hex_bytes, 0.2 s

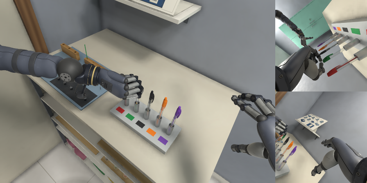R 258 312 209, -5 68 73, -4 -73 68, 96, tips 15 -12 123, 21 106 124, 4 106 125, -13 107 122, -28 104 102. L 41 375 394, 84 14 52, -52 -6 85, 0, tips 17 -38 106, 19 -56 108, 7 -44 74, -10 -41 66, -22 -39 59. Base. Camera 553, 6 72 69, 100 -8 0

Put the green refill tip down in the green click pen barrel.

80080080080080080000080080080080080080080080080080080080080080080077E8697DE7E48027FDF108018518027F37C07F4800800800800800800800800800800800800
